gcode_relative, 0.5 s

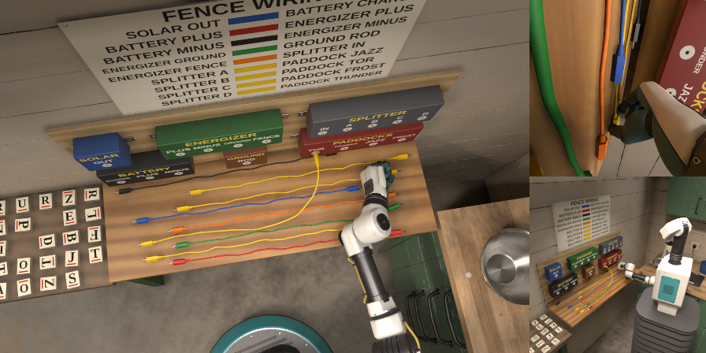R 503 -543 11, 14 -82 -56, 99 15 2, 4, tips 14 34 125, 15 63 127, 6 44 74, -10 40 66, -21 39 60. Base. Camera 288 -89 1293, 25 -10 -96, -37 -93 0

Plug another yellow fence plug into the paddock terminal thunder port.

G91 G1 X0.0 Y0.0 Z0.0 A0.0 B0.0 C0.0 S0.0
M100 (thumb) 2.3 17.1 -7.4
M100 (index) 4.3 -17.3 -8.2
M100 (middle) 0.1 -0.2 -3.0
M100 (ring) 0.0 -0.1 -3.0
M100 (little) 0.7 0.1 -3.4
